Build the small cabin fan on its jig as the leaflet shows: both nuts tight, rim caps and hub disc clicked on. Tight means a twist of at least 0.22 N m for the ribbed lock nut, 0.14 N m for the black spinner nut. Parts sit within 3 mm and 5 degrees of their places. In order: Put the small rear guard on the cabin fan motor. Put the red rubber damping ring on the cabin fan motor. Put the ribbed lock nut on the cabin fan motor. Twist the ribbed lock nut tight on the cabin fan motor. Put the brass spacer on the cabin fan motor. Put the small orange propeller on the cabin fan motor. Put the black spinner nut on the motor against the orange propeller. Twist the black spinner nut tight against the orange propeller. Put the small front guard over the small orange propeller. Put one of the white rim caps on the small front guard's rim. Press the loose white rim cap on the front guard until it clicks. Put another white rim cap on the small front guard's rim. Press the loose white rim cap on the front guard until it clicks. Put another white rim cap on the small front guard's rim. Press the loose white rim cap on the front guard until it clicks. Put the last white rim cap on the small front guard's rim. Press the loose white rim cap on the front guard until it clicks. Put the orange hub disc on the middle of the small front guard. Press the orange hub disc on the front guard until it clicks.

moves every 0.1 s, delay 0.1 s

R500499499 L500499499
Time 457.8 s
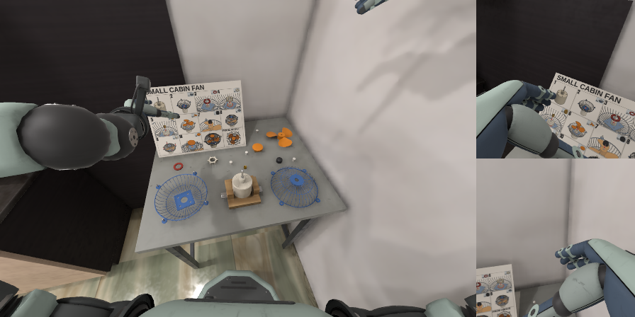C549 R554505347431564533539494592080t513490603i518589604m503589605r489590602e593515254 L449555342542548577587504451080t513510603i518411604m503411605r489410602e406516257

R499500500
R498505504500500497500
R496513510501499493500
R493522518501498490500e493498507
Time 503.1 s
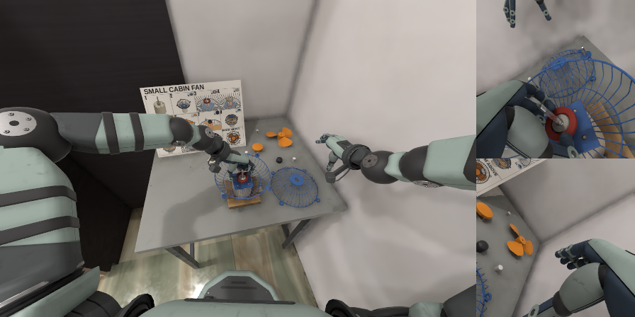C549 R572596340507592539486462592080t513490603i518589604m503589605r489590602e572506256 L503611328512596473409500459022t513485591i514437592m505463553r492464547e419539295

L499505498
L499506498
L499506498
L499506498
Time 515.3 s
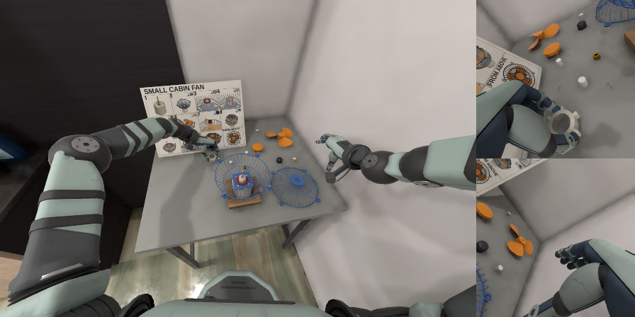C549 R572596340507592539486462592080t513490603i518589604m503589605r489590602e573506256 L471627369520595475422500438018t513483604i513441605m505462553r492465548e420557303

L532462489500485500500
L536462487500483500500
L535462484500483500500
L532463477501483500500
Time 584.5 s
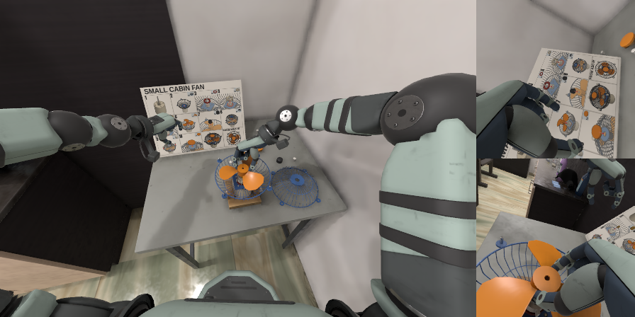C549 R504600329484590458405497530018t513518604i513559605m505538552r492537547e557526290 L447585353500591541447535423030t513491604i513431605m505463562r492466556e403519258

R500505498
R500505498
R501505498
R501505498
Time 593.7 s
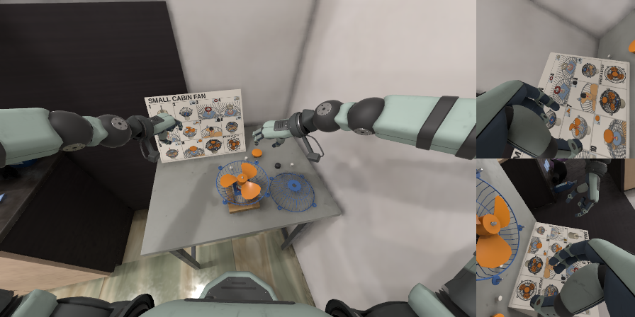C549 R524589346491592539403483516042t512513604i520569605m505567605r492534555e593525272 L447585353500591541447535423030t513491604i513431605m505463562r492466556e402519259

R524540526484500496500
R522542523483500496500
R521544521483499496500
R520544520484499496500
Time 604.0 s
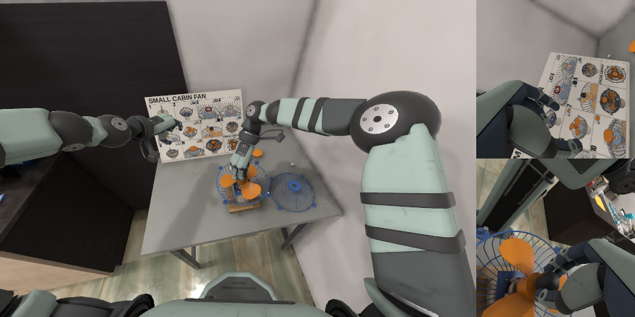C549 R504607328500600500446500416020t512521604i520553605m505555605r492536547e554533295 L447585353500591541447535423030t513491604i513432605m505463562r492466556e403519259

R501504499
R501505498
R501505498
R501499499
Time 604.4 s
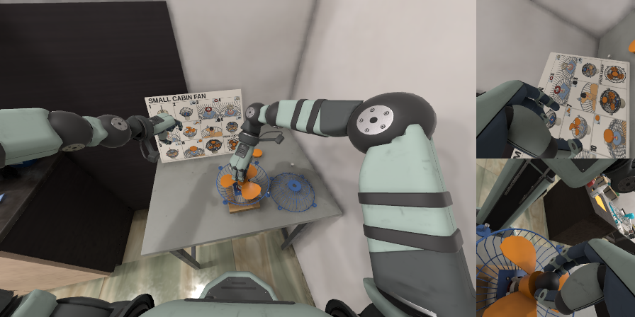C549 R504609328500600500446500416020t512521604i520553605m505555605r492536547e553534296 L447585353500591541447535423030t513491604i513431605m505463562r492466556e403519259

Rt500514496i499495498m500495498
hold
hold
hold
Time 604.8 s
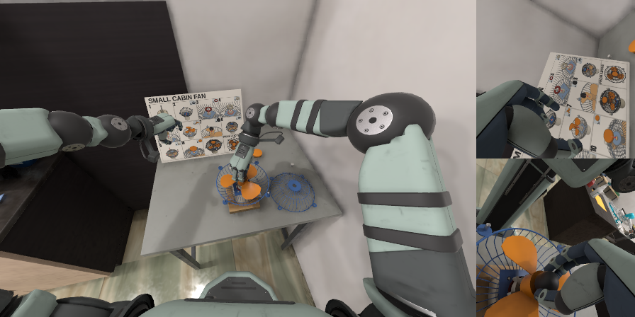C549 R504609328500600500446500416020t512521604i520553605m505555605r492536547e553534295 L447585353500591541447535423030t513491604i513431605m505463562r492466556e403519258

hold
R501500498500502500500
R501500498500512500500
R501500497500524500500
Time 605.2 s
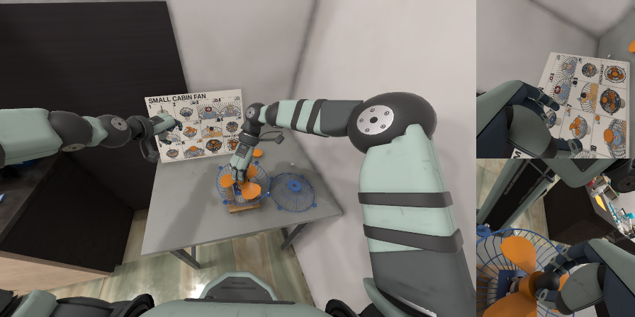C549 R504609328500600500445500416020t511522604i520554605m505555605r492536547e553534295 L447585353500591541447535423030t513491604i513431605m505463562r492466556e403519259

R501500497500538500500
R500500497500549500500t502512497
R500500497500555500500
R500500498500556500500
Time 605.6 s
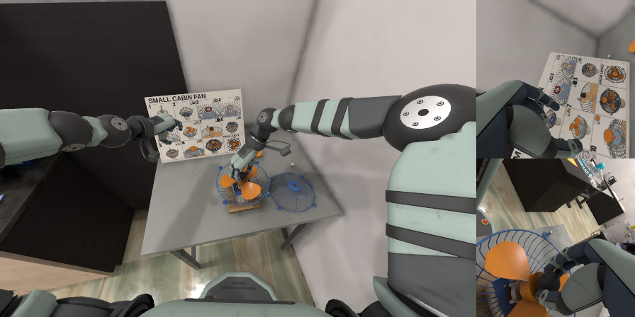C549 R504609327501600500411500454020t511521604i520553605m505555605r492536547e564529291 L447585353500591541447535423030t513491604i513431605m505463562r492466556e403519258

R499500498500556500500
R499500498500556500500e508485483
R499500499500556499500
R499500499500556499500
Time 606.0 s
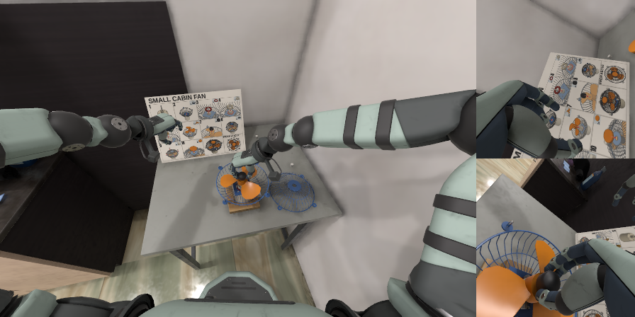C549 R503609327500600499406500534020t511521604i520553605m505555604r492536547e572522283 L447585353500591541447535423030t513491604i513431605m505463562r492466556e402519259

R499501499500556499500
R499501498500554499500t503509498i499496499m500495499
R499501498501545500500t501503500i500499500m500498500
R500501498501533500500t500499500i500501500m500500499
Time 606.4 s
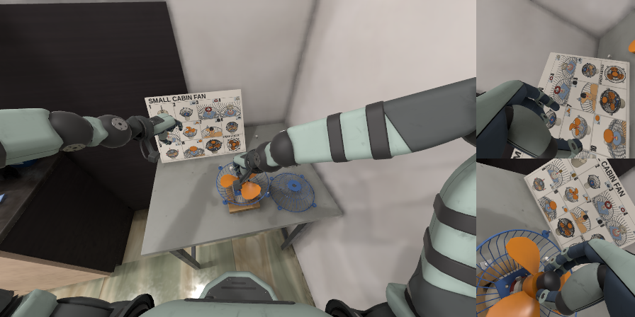C549 R503608328500600499459501591020t511521604i520554605m505556604r492536547e557513276 L447585353500591541447535423030t513491604i513431605m505463562r492466556e403519259

R501501499500518500500m500501500
Rt500499500i500501500
Ri500501500m500501500
Rt500497500i500503500m500503500
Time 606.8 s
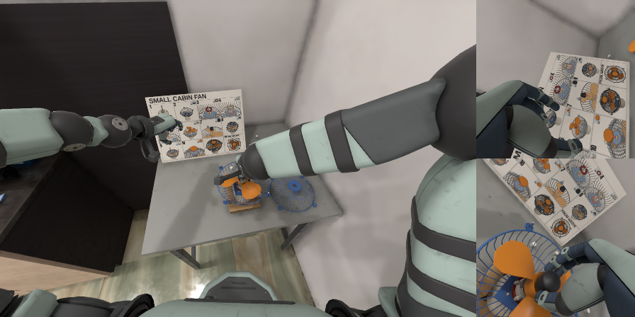C549 R503609328499600500488500599024t511519604i520555605m505557605r492536547e547512274 L447585353500591541447535423030t513491604i513431605m505463562r492466556e403519259

hold
hold
Rt501500500i500503500m500501500r500499504
Ri500503500m500501500r500498505
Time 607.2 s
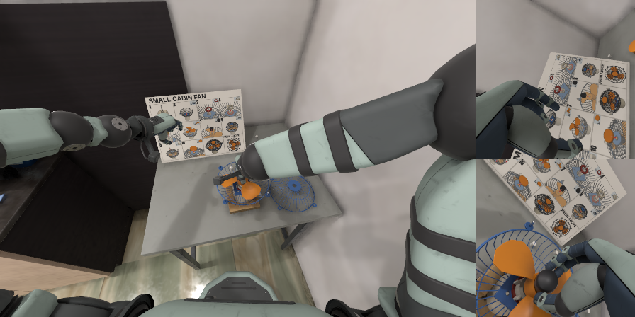C549 R503609328500600500488500599029t511517604i520558605m505559605r492536547e546512274 L447585353500591541447535423030t513491604i513431605m505463562r492466556e403519259

R502499499500495500500r500498506
R503499500500485500500t501500500r500499505
R504499500500471500500
R504500499500457500500m501501500
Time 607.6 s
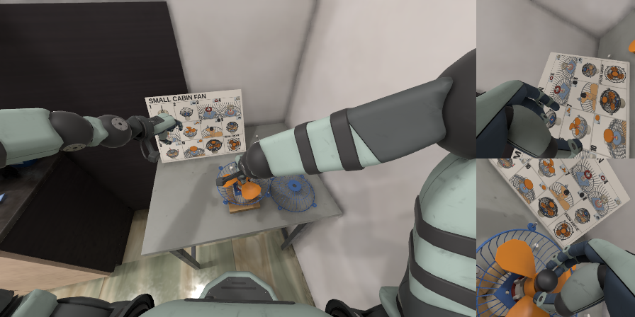C549 R503609328500600499479501598030t512517604i520561605m505560605r492534553e550512275 L447585353501591541447535423030t513491604i513431605m505463562r492466556e403519259

R503500499500448501500e555520516
R502499499500444501500
R501499499500443501500
R500499499500443501500
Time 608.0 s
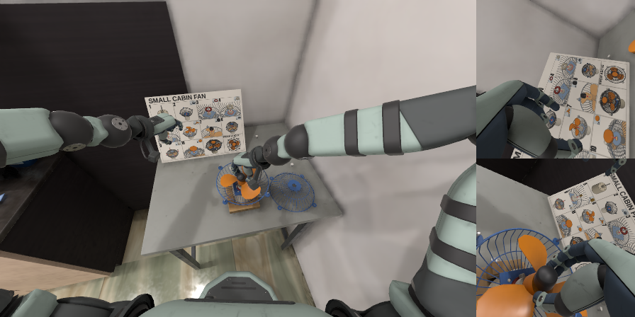C549 R503609328501600499421501561031t512517604i520561605m506561605r492534555e569519280 L447585353500591541447535423030t513491604i513431605m505463562r492466556e402519259

R500499499500444501500
R501499499500444501500
R501500498500444501500
R502500498500444500500
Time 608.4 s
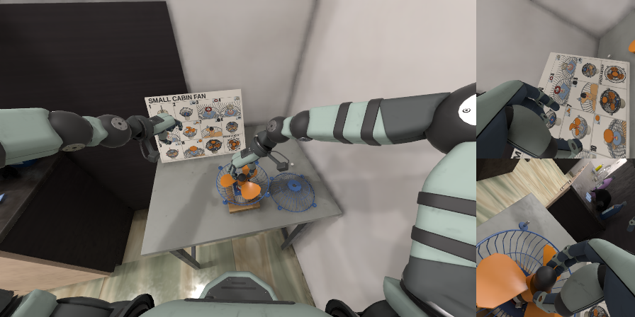C549 R504608328500600499404500473031t512517604i520561605m506561605r492534555e566528290 L447585353500591541447535423030t513491604i513431605m505463562r492466556e403519259

R502500498500449500500t500503500i500498500m500498500
R501499498500460500500t500505500i500496500m500496500
R501499498500479500500i500496500
R501499498500504500500t500504500i500496500m500496500
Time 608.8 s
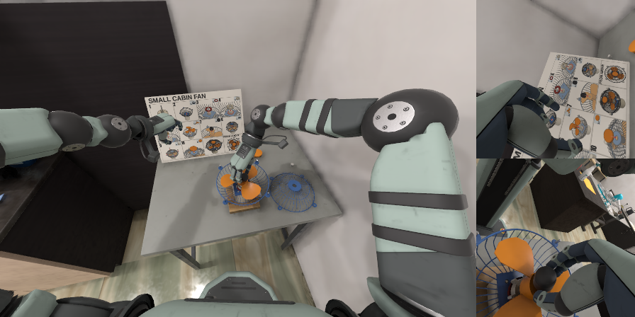C549 R504609328500600500437500422027t512519604i520559605m506560605r492534555e556533295 L447585353500591541447535423030t513491604i513431605m505463562r492466556e403519258

R502500498500527500500t501500500i499500500m500501500
R502500499500544500500t501505499i500498500m500499500r500500499
R501499499500552500500t501510498i499496499m500497499r500500497e537487485
R499499499500555500500t501512497i500494498
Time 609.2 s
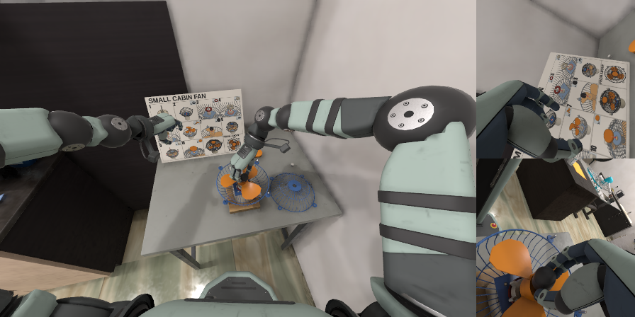C549 R504609328500600500417500444024t513521604i520558605m506558605r492534555e562530292 L447585353500591541447535423030t513491604i513431605m505463562r492466556e403519258

R499499499500556499500t501511497i499492498m499495499
R500499499500556499500i499491498r500500498
R500499500501556500500r500500498
R500499500501556500500r500500498
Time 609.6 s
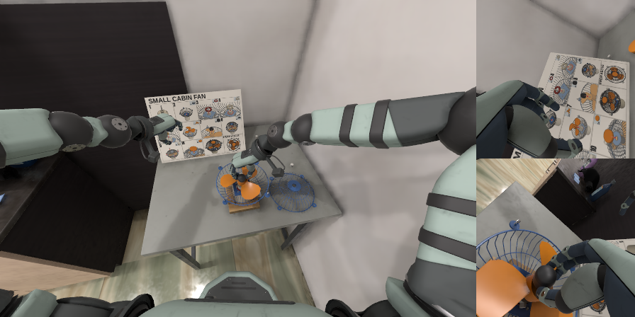C549 R504609328501600499405501532019t512524604i520558605m505554604r492534551e572521282 L447585353500591541447535423030t513491604i513431605m505463562r492466556e402519259

R499499500500556500500r500500498
R499500500500556499500
R499499500501550499500t501506499i499495499m500499500e449487489
R500499500501540500500t500501500i500499500m501500500r500500501
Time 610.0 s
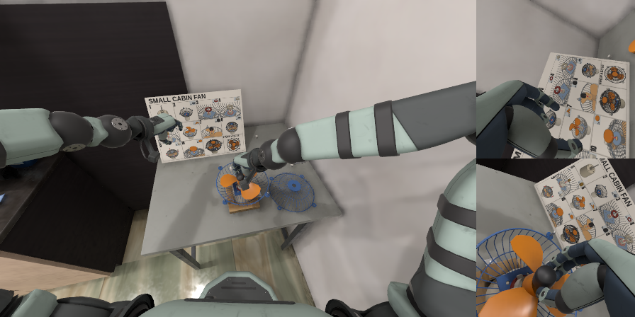C549 R503609328500600498449501586019t512524604i520557605m505553604r492534549e560515278 L447585353500591541447535423030t513491604i513431605m505463562r492466556e402519259

R501500500501522501500t500499500i500501500m500501500
R502500499500497500500
R502500499500474500500t500499500i500501500m500501500
R502499499500457501500i500501500m500502500
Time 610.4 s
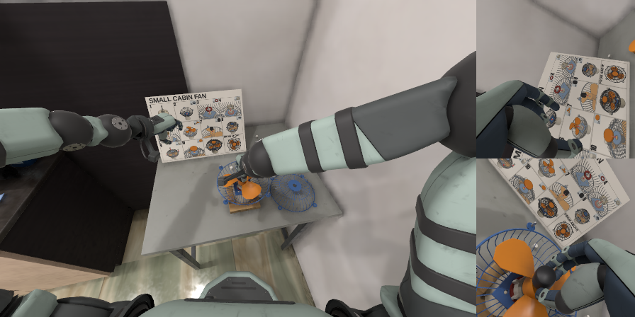C549 R504609328500600500478500598022t512522604i520559606m505554604r492534550e552513276 L447585353501591541447535423030t513491604i513431605m505463562r492466556e404519259

R501499499500448501500t500497500i500503500m500503500
R501499499500444501500
R501499498500443501500i500501500m500503500r500500501
R500499498500443501500m500503501r500500503
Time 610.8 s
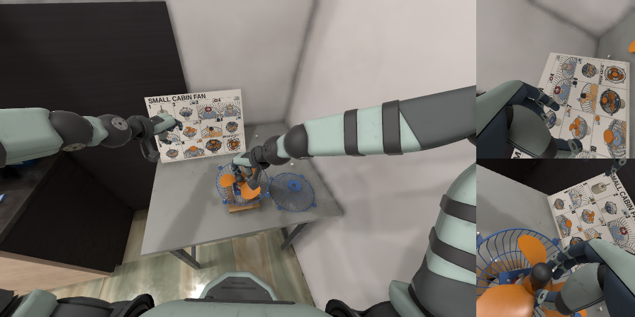C549 R503609328501600499421501561027t512520604i520561606m505557604r492534550e569519280 L447585353500591541447535423030t513491604i513432605m505463562r492466556e402519259

R501499499500444501500t501499501m500503501r500500504
R501500499500444501500
R501500499500444500500t501499500r500500502
R501500498500444500500t500499500
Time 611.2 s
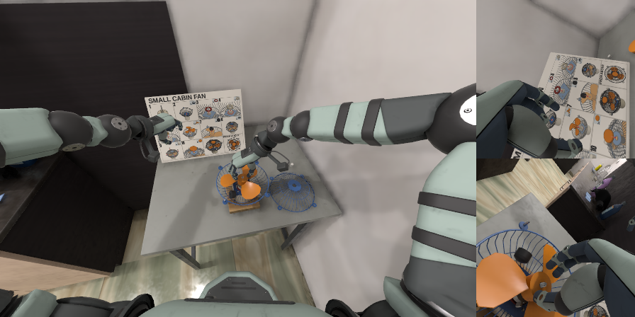C549 R504609328500600500401500483030t512518605i520561606m505560605r492534554e569527288 L447585353500591541447535423030t513491604i513431605m505463562r492466556e403519259

R501499498500449500500t500504500i500496500m501497500r500500501
R502500498499460500500t500505500i500494500m501495500
R501500498499479500500t500505500i500494500
R501499498500504500500t500503499i499497499m500498499
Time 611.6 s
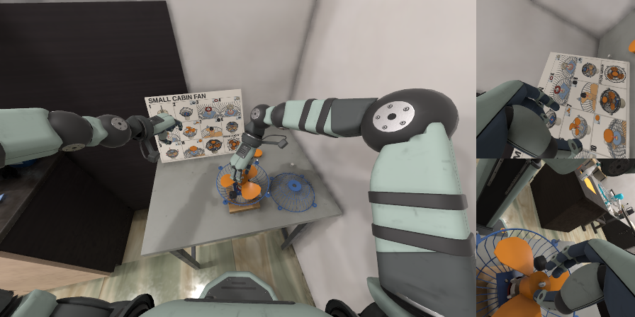C549 R504609328500600500437500422025t513521605i520558606m505558605r492534555e556533295 L447585353500591541447535423030t513491604i513431605m505463562r492466556e403519258

R502499498500527500500t500508498i499496499m499497499r500500499
R502499498500544500500t500501500i500499500m500499500r500500501
R501499499500552500500t500502500i500498500m500499500r499500500e538487484
R500499499501555500500t500505499i500497499m500497499r500500498
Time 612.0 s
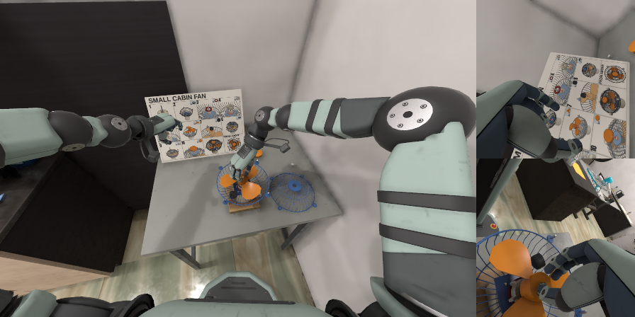C549 R504609328500600499417500444015t513527603i520553605m505555605r492534555e562530292 L447585353500591541447535423030t513491604i513431605m505463562r492466556e403519258

R500499499501556499500t500498500i500501500m500500501r499500500
R499499499500556499500t500497501r500500501
R499499500500556500500
R500499500501556500500e489483486
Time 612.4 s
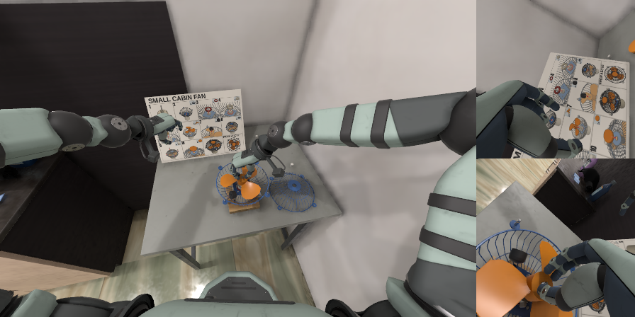C549 R503609328501600499402501522015t513526604i520553605m505554605r491534555e572523284 L447585353500591541447535423030t513491604i513431605m505463562r492466556e402519259

R500499500501556500500
R500499500500556500500
R499500500500550499500t500498500i500503500m500503500
R499500500501540499500t500494500i500506500m500506500
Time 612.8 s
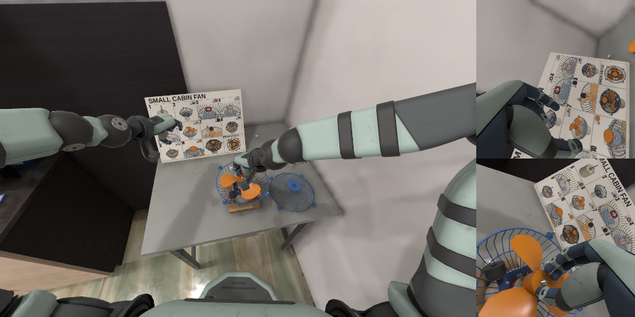C549 R504609328500600499449501586018t513524605i520554605m505555606r491534556e562515278 L447585353500591541447535423030t513491604i513431605m505463562r492466556e402519259

R500499500501527500500i500506500
R501499500501513500500
hold
hold
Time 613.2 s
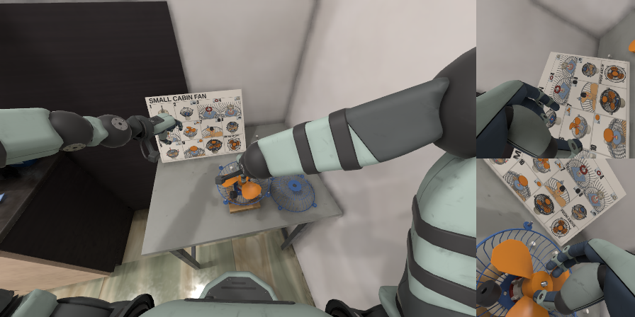C549 R504608329500600500488500599029t513518605i520560605m505560606r491534556e548513275 L447585353501591541447535423030t513491604i513431605m505463562r492466556e403519259

hold
hold
hold
R500500498
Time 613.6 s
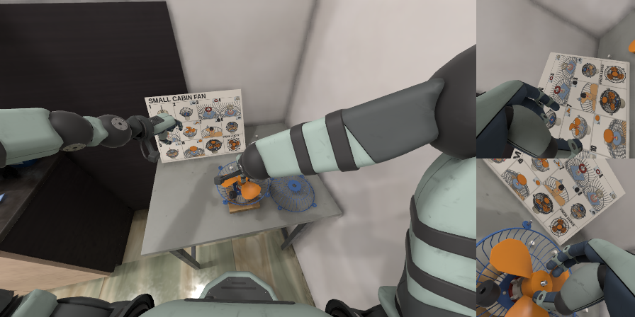C549 R504609328500600500489500599030t513518605i520561605m505561606r491534556e547513275 L447585353500591541447535423030t513491604i513431605m505463562r492466556e403519259

hold
hold
hold
R501500499499489501500
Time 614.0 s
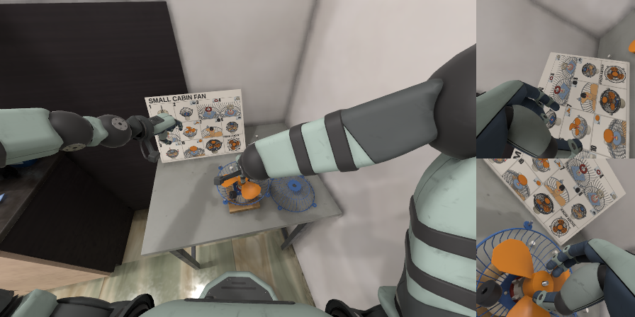C549 R503609328500600500488500599030t513518605i520561605m505561606r491534556e547513275 L447585353500591541447535423030t513491604i513431605m505463562r492466556e403519259

R501500499499475501500
R502499499500461501500
R502499499500451501500
R502499499500445501500
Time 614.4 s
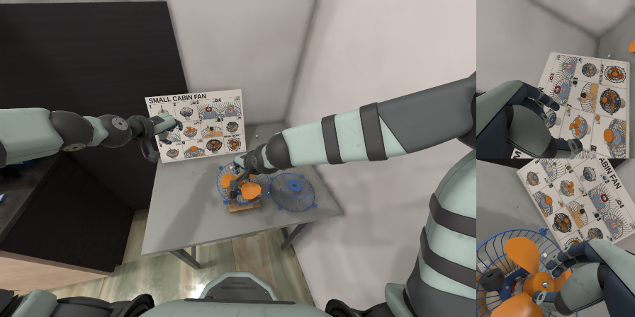C549 R503609328500600499449501586030t513518605i520561605m505561606r491534556e559514277 L447585353500591541447535423030t513491604i513431605m505463562r492466556e403519259

R501499499501444501500
R500499499501444501500
R501499499500443501500e503522520
R501499499500444500500
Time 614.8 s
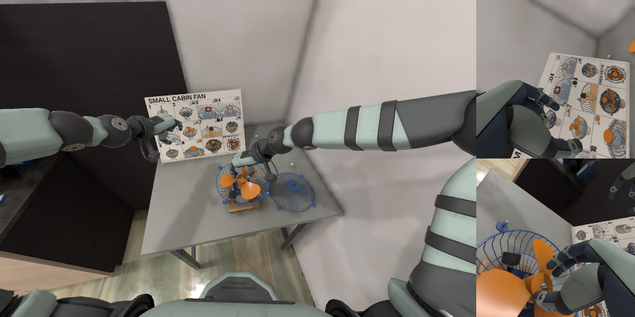C549 R503609328500600499401500512030t513518605i520561605m505561606r491534556e572525285 L447585353500591541447535423030t513491604i513432605m505463562r492466556e403519259

R501500498500444500500
R501500498500444500500
R502500498500446501500t500504500i500499500m500497500
R501499498499456500500t500506500i500495500m500494500
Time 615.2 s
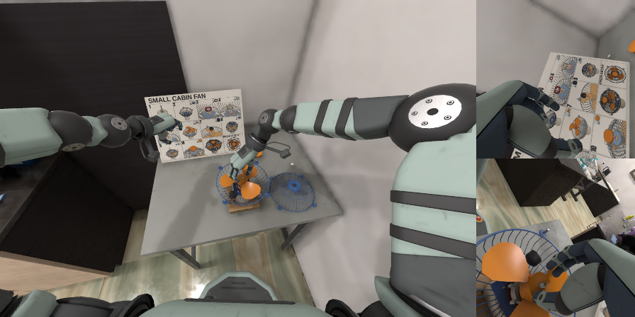C549 R503609328500600500417500444030t513518605i520561605m505561606r491534556e564529291 L447585353500591541447535423030t513491604i513431605m505463562r492466556e403519259

R501499498499470500500
R501499498500494500500i500495500
R502500498500517500500t500504499i500499500m500498499r500500499
R502499499500538500500t501508498i500497499m500496498r500500498
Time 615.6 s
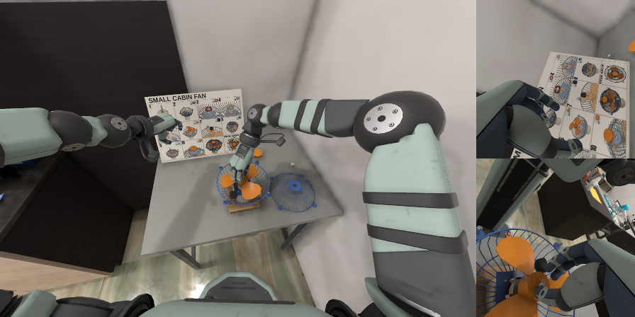C549 R504609327500600499433500426018t513524605i520555605m505555606r491534556e557532294 L447585353501591541447535423030t513491604i513431605m505463562r492466556e403519258

R501499499500550500500t500500499i500499500m500500499r501500500e537488486
R500499499500555499500t500498500m500501500r500500501
R500499499501556499500m500502501r500500501
R499499499501556500500t500498501
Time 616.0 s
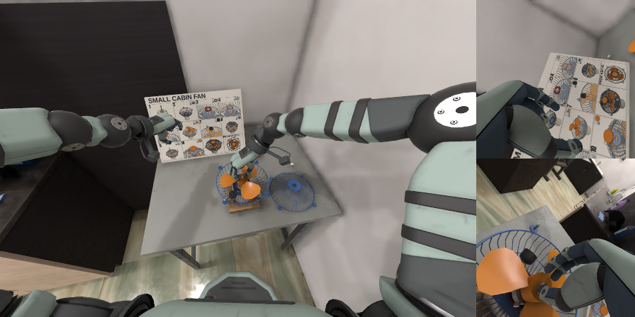C549 R503609328501600499401501484016t513525604i520555605m505554605r492534556e568528289 L447585353500591541447535423030t513491604i513432605m505463562r492466556e402519258

R499499499501556500500e510486484
R500499500500556500500
R500499500500556500500
R500500500500555499500
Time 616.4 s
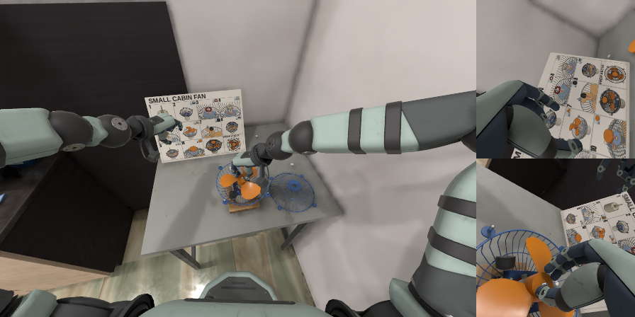C549 R503609328500600499427501568018t513524604i520555605m505555605r492534556e569519280 L446585353500591541447535423030t513491604i513431605m505463562r492466556e402519259

R499499500501554499500t500498500i500502500m500502500
R499499500501545500500t500495500i500505500m500505500
R500499500501531500500t500494500i500506500m500506500
R501500500500507500500t500495500i500505500
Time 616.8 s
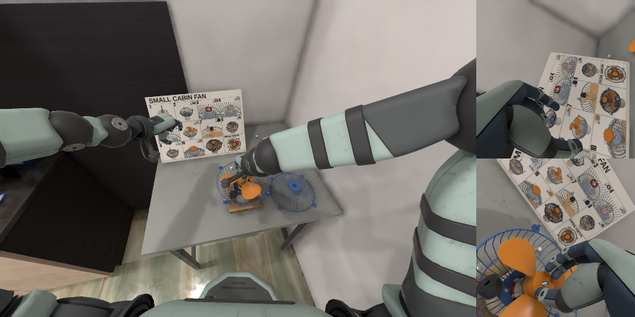C549 R504609328500600500478500598024t513521605i520557605m505558605r492534556e554514277 L447585353501591541447535423030t513491604i513431605m505463562r492466556e403519259

R502500499500483500500
R502500499500462501500m500501500
R502500498500450501500
R501499499500445501500
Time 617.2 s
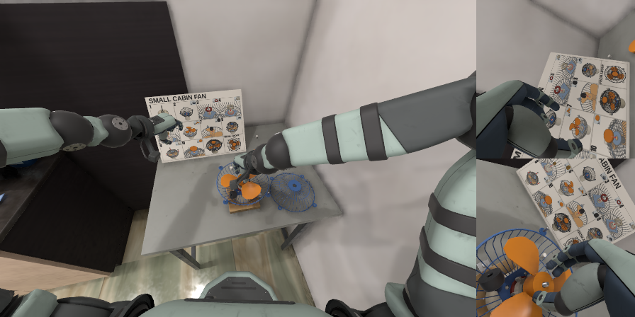C549 R503609328500600499449501586031t513518605i520561605m505561605r492534556e559515278 L447585353500591541447535423030t513491604i513431605m505463562r492466556e403519259

R500499499500444501500
R500499499500443501500
R501499499500443501500
R501499499500444501500
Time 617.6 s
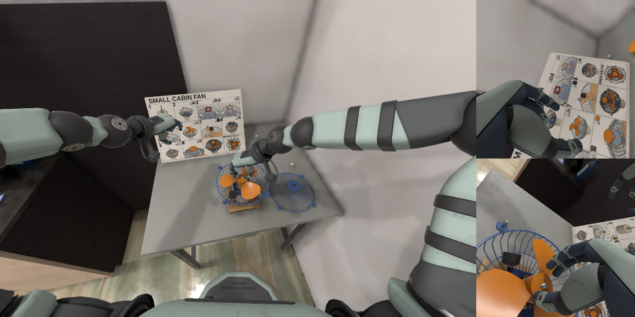C549 R503609328501600499402501522031t513518605i520561605m505561605r492534556e572523283 L447585353500591541447535423030t513491604i513431605m505463562r492466556e403519259

R501499498500444501500
R501500498500444500500
R502500498500446500500t500502500i500499500m500498500
R501500498500456500500t500505500i500495500m500495500
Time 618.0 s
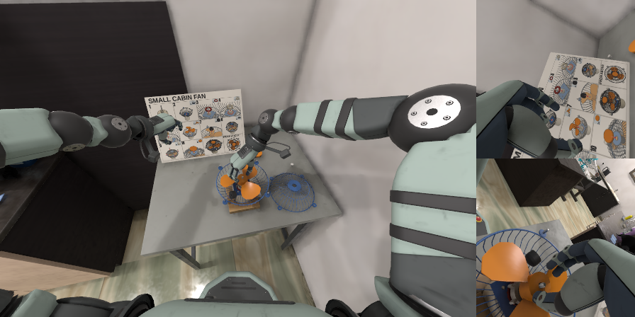C549 R503609328500600500417500444031t513518605i520561605m505561605r492534556e564529292 L447585353500591541447535423030t513491604i513431605m505463562r492466556e403519259

R501499498499470500500t500505500m500495500
R501499498499494500500t500505500i500495500m500495500
R502500498500517500500i500499500m500498500
R502499499501538500500t500507498i500497499m500497498r500500498e531491491
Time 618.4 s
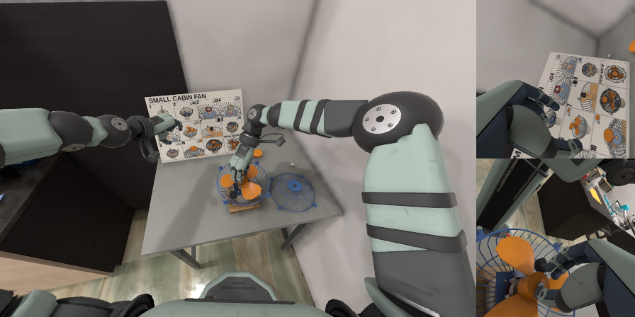C549 R504609328500600499437500422020t513523605i520556605m505555605r492534556e555533295 L447585353501591541447535423030t513491604i513432605m505463562r492466556e403519258

R501499499500550500500t500499500i500499500m500499500r501500500
R501499499500555500500t500503499i500498499m500498499r500500499
R500499499500556499500t500498501i500501501m500501501r500500501
R499499499501556499500i500500501
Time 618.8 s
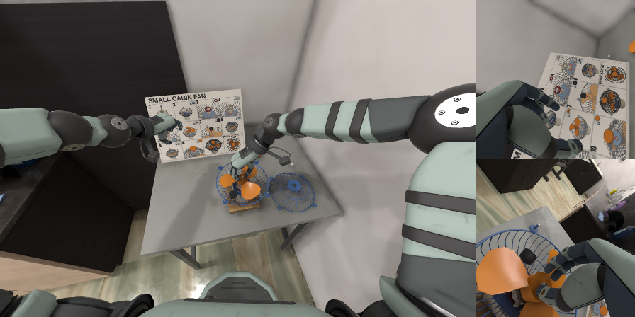C549 R503609328500600499401500483016t513526604i520554605m505554605r492534555e568528290 L447585353500591541447535423030t513491604i513431605m505463562r492466556e402519258

R499499499501555500500i500500501
R499499500501555500500t500499500e495484486
R500499500500556500500
R500499500500556500500
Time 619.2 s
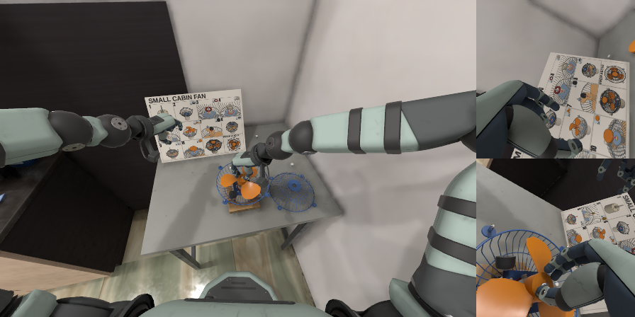C549 R503609328500600499427501568018t513524604i520554606m505555605r492534555e569519281 L447585353500591541447535423030t513491604i513431605m505463562r492466556e402519259

R499499500501555499500t500499500i500501500m500501500
R499500500501545499500t500495500i500505500m500505500
R499500500501533500500t500493500i500507500m500506500
R501499500500518500500m500505500
